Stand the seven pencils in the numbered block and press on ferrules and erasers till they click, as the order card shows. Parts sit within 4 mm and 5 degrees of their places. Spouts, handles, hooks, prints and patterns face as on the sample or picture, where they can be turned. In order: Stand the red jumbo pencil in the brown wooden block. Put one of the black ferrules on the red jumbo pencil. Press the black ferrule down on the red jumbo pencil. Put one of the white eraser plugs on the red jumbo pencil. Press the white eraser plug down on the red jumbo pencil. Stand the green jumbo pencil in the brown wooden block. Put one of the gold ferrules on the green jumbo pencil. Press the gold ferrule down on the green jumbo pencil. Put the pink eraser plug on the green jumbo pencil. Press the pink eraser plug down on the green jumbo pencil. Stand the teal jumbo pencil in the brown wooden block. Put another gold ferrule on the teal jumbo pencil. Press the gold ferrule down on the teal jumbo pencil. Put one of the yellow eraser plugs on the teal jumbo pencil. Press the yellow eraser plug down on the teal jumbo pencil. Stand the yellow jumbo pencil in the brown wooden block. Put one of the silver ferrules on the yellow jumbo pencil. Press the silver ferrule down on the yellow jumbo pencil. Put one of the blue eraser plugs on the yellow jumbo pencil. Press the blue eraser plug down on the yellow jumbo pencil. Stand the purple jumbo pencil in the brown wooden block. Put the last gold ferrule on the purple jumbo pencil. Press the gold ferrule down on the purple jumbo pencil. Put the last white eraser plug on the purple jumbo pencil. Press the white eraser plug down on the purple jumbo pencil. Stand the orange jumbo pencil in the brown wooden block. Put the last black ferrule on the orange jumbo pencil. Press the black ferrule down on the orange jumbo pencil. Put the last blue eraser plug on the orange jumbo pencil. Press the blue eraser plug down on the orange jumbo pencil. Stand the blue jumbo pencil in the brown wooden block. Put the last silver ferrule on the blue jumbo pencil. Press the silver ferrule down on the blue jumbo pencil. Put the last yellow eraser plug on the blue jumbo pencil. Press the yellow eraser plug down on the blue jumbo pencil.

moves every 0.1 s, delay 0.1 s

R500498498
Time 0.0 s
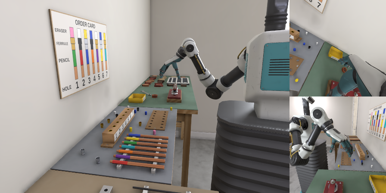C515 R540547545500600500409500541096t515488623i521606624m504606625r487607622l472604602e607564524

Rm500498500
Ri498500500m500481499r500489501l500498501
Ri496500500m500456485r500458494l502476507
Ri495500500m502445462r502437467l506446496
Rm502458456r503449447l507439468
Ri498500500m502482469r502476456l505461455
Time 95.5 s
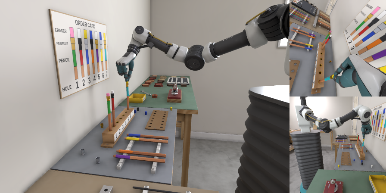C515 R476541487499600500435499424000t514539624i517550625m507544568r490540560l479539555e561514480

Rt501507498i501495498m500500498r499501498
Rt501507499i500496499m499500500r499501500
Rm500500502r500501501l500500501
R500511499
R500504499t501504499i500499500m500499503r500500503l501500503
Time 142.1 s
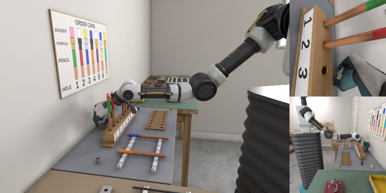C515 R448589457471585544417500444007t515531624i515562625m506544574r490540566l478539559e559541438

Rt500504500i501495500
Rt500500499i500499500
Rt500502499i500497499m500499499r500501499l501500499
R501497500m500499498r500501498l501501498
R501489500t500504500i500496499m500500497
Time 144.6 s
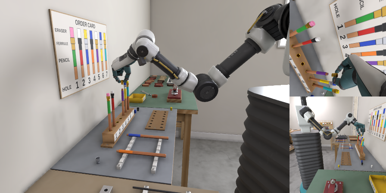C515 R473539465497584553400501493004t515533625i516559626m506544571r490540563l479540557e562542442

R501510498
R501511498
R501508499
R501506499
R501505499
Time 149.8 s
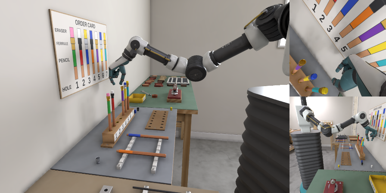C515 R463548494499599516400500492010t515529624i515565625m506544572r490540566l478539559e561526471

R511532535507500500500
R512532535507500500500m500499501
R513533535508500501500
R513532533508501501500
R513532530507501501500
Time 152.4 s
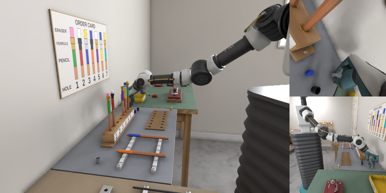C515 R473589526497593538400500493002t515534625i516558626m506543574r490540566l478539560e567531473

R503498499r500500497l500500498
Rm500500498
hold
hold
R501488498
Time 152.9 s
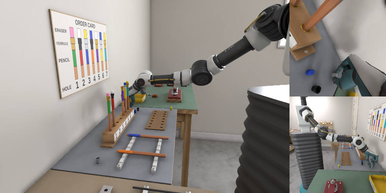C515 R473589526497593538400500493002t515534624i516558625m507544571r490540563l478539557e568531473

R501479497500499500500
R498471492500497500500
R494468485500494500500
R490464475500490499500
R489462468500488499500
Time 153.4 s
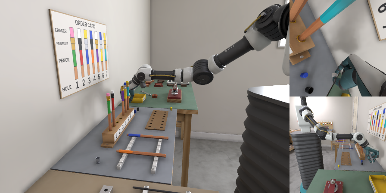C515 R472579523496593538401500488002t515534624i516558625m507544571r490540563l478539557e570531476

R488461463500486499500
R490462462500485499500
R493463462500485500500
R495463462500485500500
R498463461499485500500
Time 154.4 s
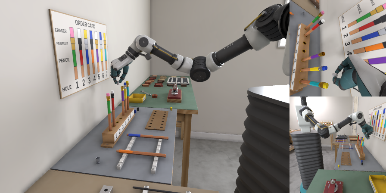C515 R466541483476592531421500439002t515534624i516558625m507544571r490540563l478539557e567527476

R516480464499489500500
R515489470499491499500
R511500480499494499500
R506507490499497500500t501502500l501501499
R502506496
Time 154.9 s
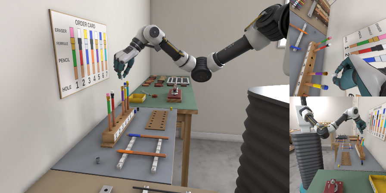C515 R473534466472592525434500425002t515534624i516558625m507544571r490540563l478539557e569528477

hold
Rt501503499
hold
hold
hold
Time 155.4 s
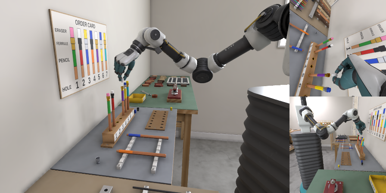C515 R473536465471593524434499425002t516534624i516558625m507544571r490540563l479540557e570529477

hold
hold
hold
R500504500
R500510500
R500511500
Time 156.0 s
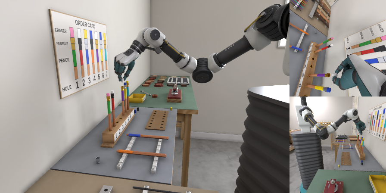C515 R473537465471593524434499425002t516534624i516558625m507544571r490540563l479540557e570529477

R500508499
R501506499
R501505499
R501502499
hold
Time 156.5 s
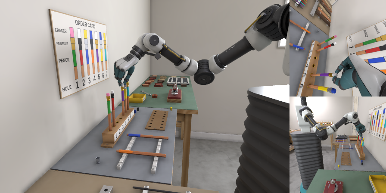C515 R473542465471593524434499425002t516534624i516558625m507544571r490540563l479540557e572531477

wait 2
Rt499501500i500499500
R501499499t500501500i500499500
R502499500t500498500i500502500
R502498500t501497500i500502500
R501495499i500502500
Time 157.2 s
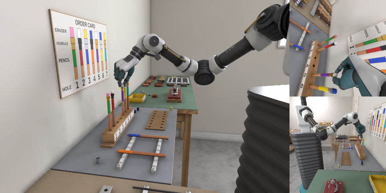C515 R473543465471593524434499425003t515533624i516559626m507544571r490540563l479540557e572531477

R501492499500499499500t500499500i499503500m500500501r500500501l500500501
R501490499498500496500m500500502r500500502
R500489500495500494500l500500502
R498490499493500492500t499500500i500501500m500500502r500500502
R498493499492500490500t499505500i500495500m500500502r500500502l500499502
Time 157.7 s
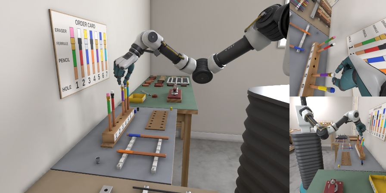C515 R473540466476595521435500424007t516531624i515562626m507544572r490540564l479540558e569529476

R498497499491500489500i501495500
R499498500491500489500i501494500
R500499500491500490500t500504500i501494500
R500499500492500491500t500504500i500495500
R501499500495500494500t500504500i500495499
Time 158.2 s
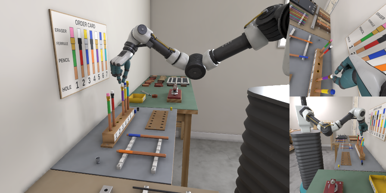C515 R472539465495600505435500424000t515536624i516556626m507544574r490540566l478539560e560523472

R501500499t500504500
R502505499t500504500
R502510499t501503499i501496499m500500499r500500499l501500499
R502515499t501507497i502491497m500500497r500500497l501500497
R501522499
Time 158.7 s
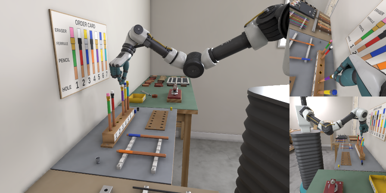C515 R472540465500600500435500424000t515541624i516553626m507544574r490540566l478539560e558522471

R501526500m500500497r500500497l501500497
R500526500t501505499m500500497r500500497l501500497
R500520501
R499513500m500500497r500500497l500500498
R499512500
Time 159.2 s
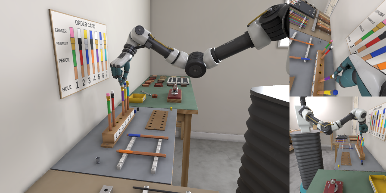C515 R473541465498600501435499424000t514542623i517553626m507544569r490540561l479539555e558522470

Rm500500497r500501498l500501499
R503512498
R503512498
Rm500501498r500501499l500501499
hold
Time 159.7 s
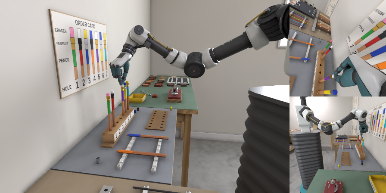C515 R472541465499600500435499424000t514542623i517553626m507544566r490541559l479540553e558522471

R500511499
R500503499r499501499
R501494498
R504490493499498499500
R508489485498496500500
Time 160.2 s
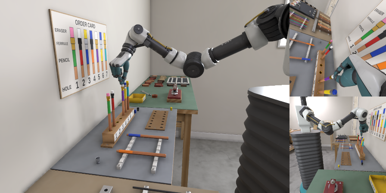C515 R472540465500600500435500424000t514541624i517551625m507545564r490542558l478541552e558521470

R514499475497494500500t501502499i500497499m500499502r500500502l500500501
R518512466495492500500t501494500i499506500m500500506r500500504l500500503
R519523462494490499500t501490500i498512500r500499504l500499503
R519528461493489499500t500490501m500500506r501497504l501497504
R520530462492489500500m500500502r500499505l501498503
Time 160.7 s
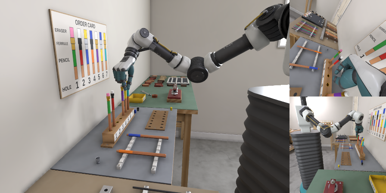C515 R480545449502600492447494416002t515534624i516559625m507544570r490541561l478540555e562527470

R521529462491490500500t500497500m500500502r500499503l501500504
R520528460491490500500m499500502r500500502l500500502
R517527459491490499500r500500501l500500501
R513527457491489499500
R510527455490489499500m500499501
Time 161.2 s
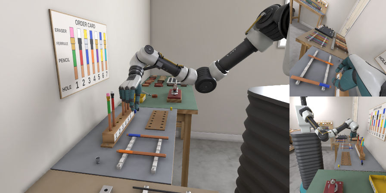C515 R489562427505597477464480409009t515530624i516563625m506544574r490540566l479539559e569539465

R508526455490490499500
R507526456491491499500
R507526459492491500500
R507525463493492500500
R505521473
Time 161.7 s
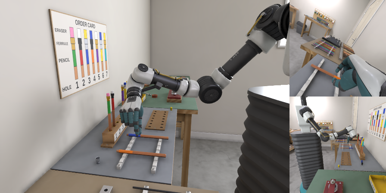C515 R493577404512592462480465408009t515530624i516563625m506543574r490540566l479539559e568546448

R502515485498499500500
R502508493
hold
R501499500
hold
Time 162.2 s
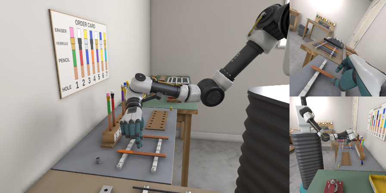C515 R494583398514590460482462409009t515530624i516563625m506543574r490540566l479539559e568548441

hold
R501505496501499501500
R502511493
R502513492
R501511494t500504500i500495500
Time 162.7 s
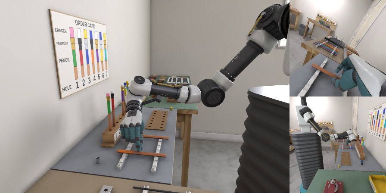C515 R494586396513591460483463409009t515530624i516563625m506543574r490540566l479539559e568548440

R501506497
R501501498t500504500i501495500
Rt500504500i501494500
Rt500504500
Rt500502500i500499500
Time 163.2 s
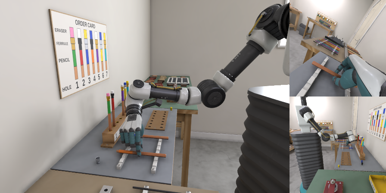C515 R494589395513591461483463409001t515534624i516558626m506543574r490540566l479539559e567548438

Rt500503499i500495498m500500499r500500499
R501498500t500504498i501494497m500500497r500500497l501501498
R502491503t500506499i501492498
R502483506t500506499i501494499m500500497r500500497l501500497
R501479511501501504500m500500497r500500497l500500498
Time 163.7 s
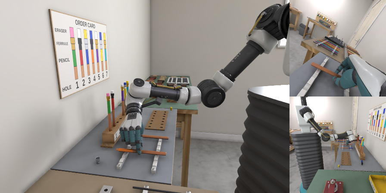C515 R494587396513591461483463409000t515535625i516556626m506543572r490540563l479539557e568548438

R500478516503503508500i501494498m500500497r500501498l500500498
R499480520505504512500
R499482522507505515500
R499484523507506516500t501506498m500501498r500501499l500501499
R499485522507505516500
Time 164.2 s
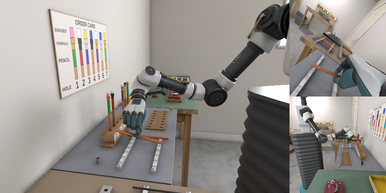C515 R492577406492595468484468407000t515535625i516556626m506543569r490541561l479539555e574550448

R499485521507505517500
R499486521507506517500
R499487521508506517500
R499487520508505516500
R498488520508505516500
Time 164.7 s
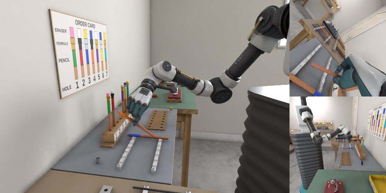C515 R490570419461591484483476405000t515535624i516556626m506545567r490541560l478540554e585551461

R497488520508506516500
R495488519508506517500
R494488519509505517500
R492489519509505516500
R489489520509505516500
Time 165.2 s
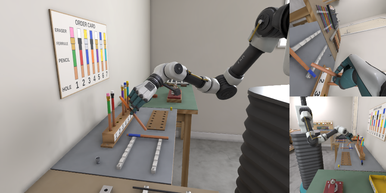C515 R487564431435576502479485403000t515535624i516556626m506545567r490541560l478540554e595549471

R488488519508505516500
R488488519508506517500
R487488519509506517500
R487489519509506517500
R487490519509506516500
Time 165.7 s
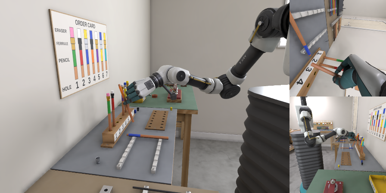C515 R479557443416551520473493404000t515535624i516556626m506545567r490541560l478540554e600548473

R488492519509505516500
R488494517508505515500
R490498515507505513500
R494504510505504509500
R497509505503502505500
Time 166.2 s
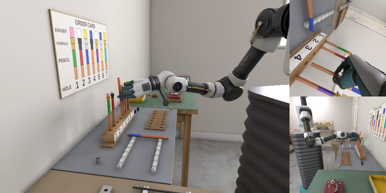C515 R473554453409524533465498406000t515535624i516556626m506545567r490541560l478540554e602551471

R499506501
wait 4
R500499499
R499499499
hold
hold
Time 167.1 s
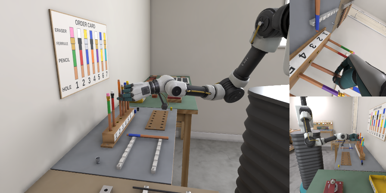C515 R472556454409521535464499407000t515535624i516556626m506545567r490541560l478540554e602552468

hold
R501500498498500501500
R500501498497500501500
R500503499
R500503499499500500500
R501504499
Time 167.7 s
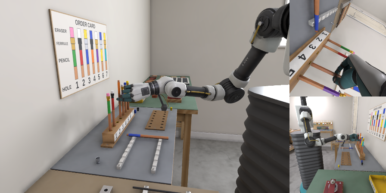C515 R472557454408521534464496407000t515535624i516556626m506545567r490541560l478540554e603552468

R501504499
R500502499
R500500498
hold
hold
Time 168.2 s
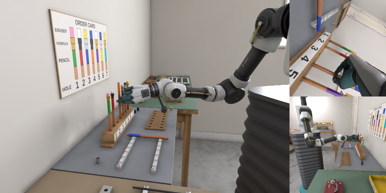C515 R471559454408522534464495407000t515535624i516556626m506545567r490541560l478540554e603553467

R501505499
R501511499
R501514499
R500514499
R500513499
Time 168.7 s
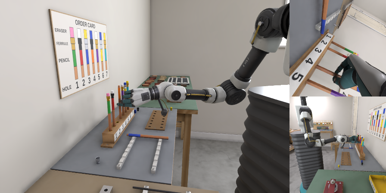C515 R472564454408522534464495407000t515535624i516556626m506545567r490541560l478540554e603554465

R500510499t501504499i500496499
R501506499t500501500i500499500
R501502499t500499500i500501500
Rt500497500i500503500
Rt500495500i499505500
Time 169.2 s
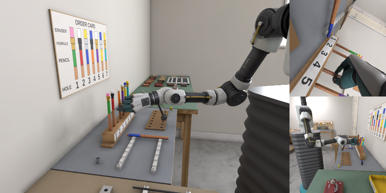C515 R472569454408521534464495407002t515534625i516557626m506544567r490541560l478540554e603555464

Rt500492500i499509499m500499503r500500502l500500502
Rt500496500i499507499m500498504l501498503
R502498499m500499504
R509498496i500501500m500499503r500500502l500499503
R516499494m500500502l500500502
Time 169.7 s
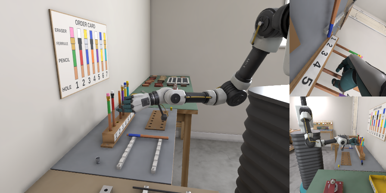C515 R472569454408522534464495407012t515528625i515565625m506543571r490541562l479539557e604555464

R520500496498501498500m500500502r500500502
R520502501496501494500r500500502
R516503511494503490500m500501502l500500501
R510504520492505488500r500499501
R507504525491506487500r500499501
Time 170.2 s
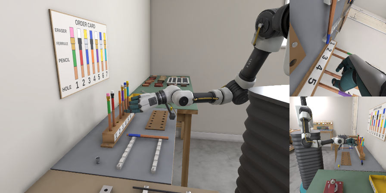C515 R481571455411531534462493408012t515528625i515566625m506543573r490541565l479539559e611553468

R505502528491507486500
R505501529492508486500
R506500529492509487500
R506500529491510487500
R506499530491511487500
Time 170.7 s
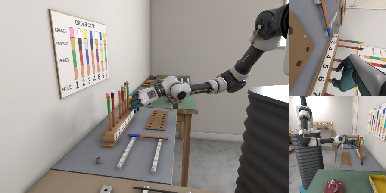C515 R485574470427557538448490415012t515528625i515566625m506544574r490540566l478539560e610542484

R506498530492511488500
R506499531492511488500
R505499530492511489500
R503498529492512489500
R501498528492512489500
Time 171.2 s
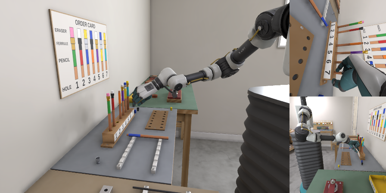C515 R489575487450578539430491429012t515528625i515566625m506544574r490540566l478539560e607526497

R498497527491512490500
R497499528491512490500
R496500528491513490500
R496501528491513491500
R497502527491512492500
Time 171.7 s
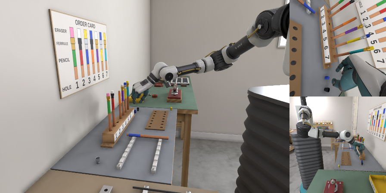C515 R489576503476591533414495449012t515528625i515566625m506544574r490540566l478539560e600519499

R499504525491511493500
R500507522491510494500
R501510514494506495500
R501511506497503497500
R501506501
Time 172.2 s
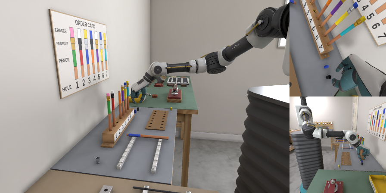C515 R489580515492598520406500466012t515528625i515566625m506544574r490540566l478539560e591522495

R501501499
hold
hold
hold
hold
R501505500
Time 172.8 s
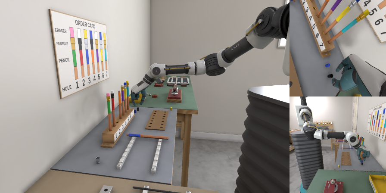C515 R489582516494598520406500467012t515528625i515566625m506544574r490540566l478539560e590524494

R501512500
R501514499
R500511498t500506500i500496500
R501506498
R501502499t500506500i500495500
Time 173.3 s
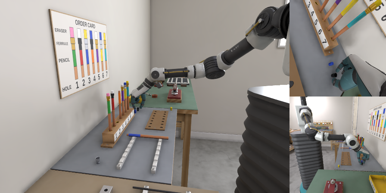C515 R489589516494598520406500467008t515530625i515564625m506544574r490540566l478539560e589527491

Rt500505500i500495500
Rt500505500i500495500
Rt500502499i500498499
Rt500503499i500498499m500500498r500500499l501501498
Rm500500497r500500498
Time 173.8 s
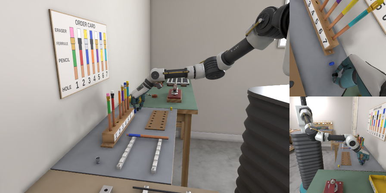C515 R489589516493598520406500467003t515534625i515560626m506544574r490540566l478539560e589528490

Rr500500497
R501493498m500500498l500500498
R501485498
R499475497500501500500
R495465494
